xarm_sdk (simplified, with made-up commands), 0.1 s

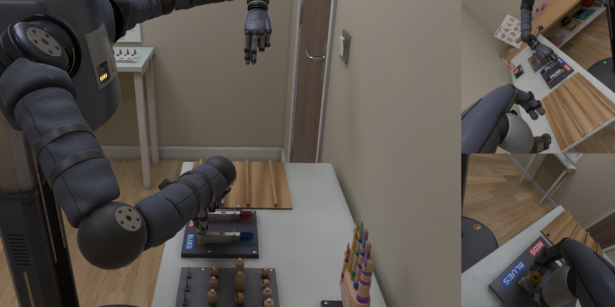R 328 -55 54, -1 1 -100, -32 95 1, 17, tips 14 31 124, 23 63 126, 7 62 125, -10 43 56, -22 42 51. L 428 401 334, 0 0 -100, 0 100 0, 30, tips 15 -24 124, 24 -69 125, 7 -69 125, -10 -40 66, -21 -39 60. Camera 449 -951 699, -5 89 -45, 100 6 0
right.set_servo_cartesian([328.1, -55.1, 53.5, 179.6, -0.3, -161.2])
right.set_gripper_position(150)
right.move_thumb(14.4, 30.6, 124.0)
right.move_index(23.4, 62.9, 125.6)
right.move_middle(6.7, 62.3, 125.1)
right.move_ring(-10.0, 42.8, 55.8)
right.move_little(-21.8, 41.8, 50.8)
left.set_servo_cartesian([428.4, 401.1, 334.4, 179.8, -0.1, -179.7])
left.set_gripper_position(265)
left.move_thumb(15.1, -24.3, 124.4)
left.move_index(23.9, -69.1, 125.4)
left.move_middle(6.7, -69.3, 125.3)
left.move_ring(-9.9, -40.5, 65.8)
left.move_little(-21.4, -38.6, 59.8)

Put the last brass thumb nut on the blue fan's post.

right.set_servo_cartesian([328.2, -54.9, 49.4, 179.6, -0.2, -161.2])
right.set_gripper_position(16)
right.move_thumb(15.3, 41.1, 121.0)
right.move_index(22.2, 55.3, 123.4)
right.move_middle(6.6, 58.3, 123.7)
right.move_ring(-10.4, 42.2, 55.9)
right.move_little(-21.4, 41.9, 50.7)
left.set_servo_cartesian([428.3, 401.0, 334.5, 179.8, -0.1, -179.7])
left.set_gripper_position(262)
left.move_thumb(15.3, -24.4, 124.4)
left.move_index(23.9, -69.0, 125.4)
left.move_middle(6.7, -69.4, 125.3)
left.move_ring(-10.0, -40.5, 65.5)
left.move_little(-21.1, -38.6, 59.9)
